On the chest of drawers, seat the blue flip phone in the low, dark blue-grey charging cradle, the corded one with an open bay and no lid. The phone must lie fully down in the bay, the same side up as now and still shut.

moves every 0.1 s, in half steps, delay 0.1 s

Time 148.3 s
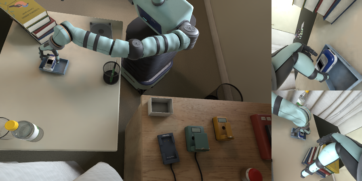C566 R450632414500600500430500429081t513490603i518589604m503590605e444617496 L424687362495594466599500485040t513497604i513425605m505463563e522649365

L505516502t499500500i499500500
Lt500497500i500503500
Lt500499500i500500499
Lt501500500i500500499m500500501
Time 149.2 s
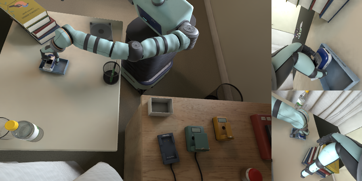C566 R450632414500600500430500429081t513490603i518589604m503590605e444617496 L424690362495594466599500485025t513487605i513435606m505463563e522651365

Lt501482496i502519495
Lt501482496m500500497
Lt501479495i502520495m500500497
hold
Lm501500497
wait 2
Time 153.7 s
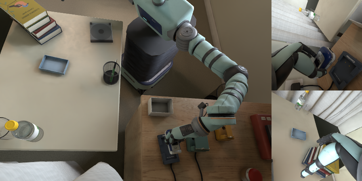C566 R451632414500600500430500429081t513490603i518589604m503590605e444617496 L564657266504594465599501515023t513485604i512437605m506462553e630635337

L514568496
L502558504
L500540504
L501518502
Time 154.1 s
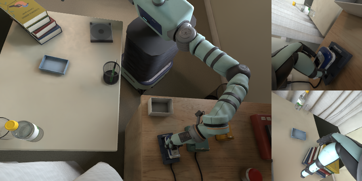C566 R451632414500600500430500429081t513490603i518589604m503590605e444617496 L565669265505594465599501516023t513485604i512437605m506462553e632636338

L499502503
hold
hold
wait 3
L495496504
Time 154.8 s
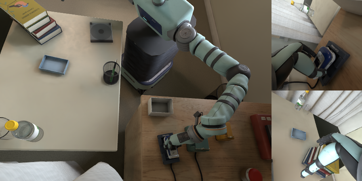C566 R451632414500600500430500429081t513490603i518589604m503590605e444617496 L565671265505594465599501516023t513485604i512437605m506462553e633636338

hold
hold
L500494504
hold
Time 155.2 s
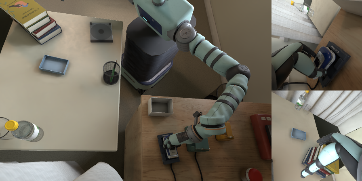C566 R451632414500600500430500429081t513490603i518589604m503590605e444617496 L565671265505594465599501516023t513485604i512437605m506462553e632636338

hold
L502498499504498500500
L501500497508496499500t500480495
L498500496510496498500
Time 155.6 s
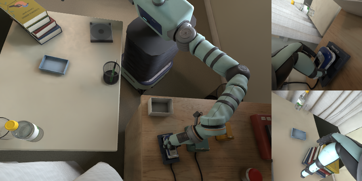C566 R451632414500600500430500429081t513490603i518589604m503590605e444617496 L565671265505595468599500517023t513485604i512437605m506462553e632636338

L498500496510496498500
L502502499
L501504502
L501504502
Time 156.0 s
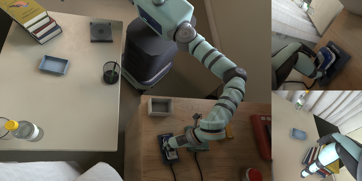C566 R451632414500600500430500429081t513490603i518589604m503590605e444617496 L565673264507596473598498519023t512485604i512437605m506462553e630637336

L499504503
L499504503
L501504502
hold
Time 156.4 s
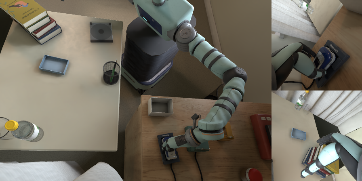C566 R451632414500600500430500429081t513490603i518589604m503590605e444617496 L565675264507596473598498519023t512485604i512437605m506462553e629638336

hold
L500498504
L500500504t501485497i502515497
Lt501495499i501505499
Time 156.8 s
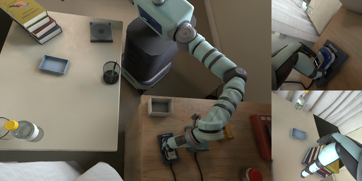C566 R451632414500600500430500429081t513490603i518589604m503590605e444617496 L565675264507596473598498519023t511485604i512437605m506462553e630638336

L501498502t500501500i500499500
Lt500501500i500499500
Lt500501500i500499500
Lt500502500i500498500
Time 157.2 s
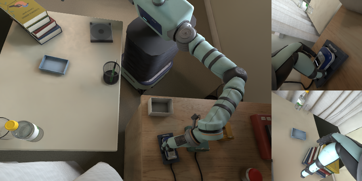C566 R451632414500600500430500429081t513490603i518589604m503590605e444617496 L565675264507596473598498519026t511487604i512435605m506462553e630638336

Lt500505500i500495500m500500501
Lt501507500i501493500m500501505
Lt501505500m500502506
Lt501502500m500501506
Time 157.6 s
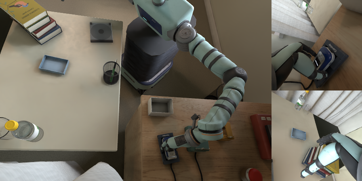C566 R451632414500600500430500429081t513490603i518589604m503590605e444617496 L565675264507596473598498519034t512493604i512429605m506463556e630638336

Lm500500505
hold
L501494502t501502500i500498500
L501484502t501504500i500496500
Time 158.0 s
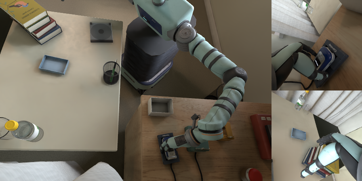C566 R451632414500600500430500429081t513490603i518589604m503590605e444617496 L565675264507596473598498519036t512494604i513428605m506464561e630638336

L499472503t500504500
L499458503
L502448504
L501436508m500500501
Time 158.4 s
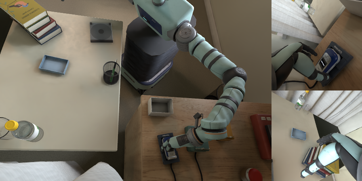C566 R451632414500600500430500429081t513490603i518589604m503590605e444617496 L565669264507596473598498519041t513497604i513424605m506464562e629637335

L501430513
L503432523
L506440532
L506452537
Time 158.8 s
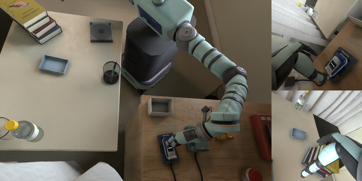C566 R451632414500600500430500429081t513490603i518589604m503590605e444617496 L565655267507596473598498519042t513498604i513424605m506464563e628636335

L507464534
L504480520
hold
hold
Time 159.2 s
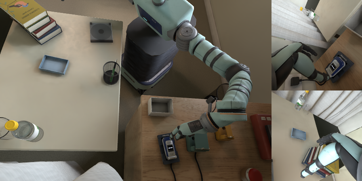C566 R451632414500600500430500429081t513490603i518589604m503590605e444617496 L566649273507596473598498519042t513498604i513424605m506464563e630634337

hold
hold
hold
hold
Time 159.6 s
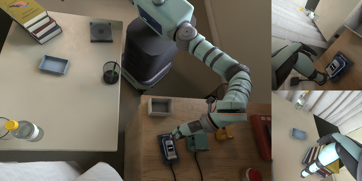C566 R451632414500600500430500429081t513490603i518589604m503590605e444617496 L566649272507596473598498519042t513498604i513424605m506464563e630634337

hold
hold
L500496504
hold
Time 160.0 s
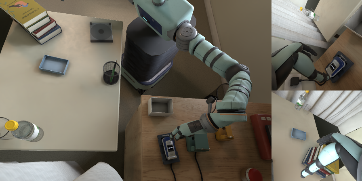C566 R451632414500600500430500429081t513490603i518589604m503590605e444617496 L566649273507596473598498519042t513498604i513424605m506464563e630634337

hold
hold
hold
hold
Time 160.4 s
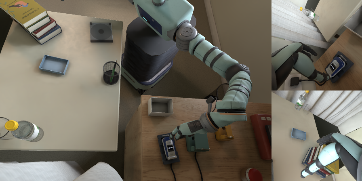C566 R451632414500600500430500429081t513490603i518589604m503590605e444617496 L566649273507596473598498519042t513498604i513424605m506464563e630634337

hold
hold
hold
hold
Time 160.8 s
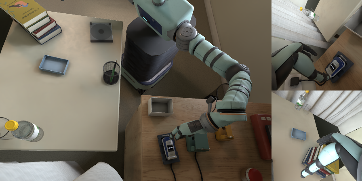C566 R451632414500600500430500429081t513490603i518589604m503590605e444617496 L566649273507596473598498519042t513498604i513424605m506464563e630634337

done
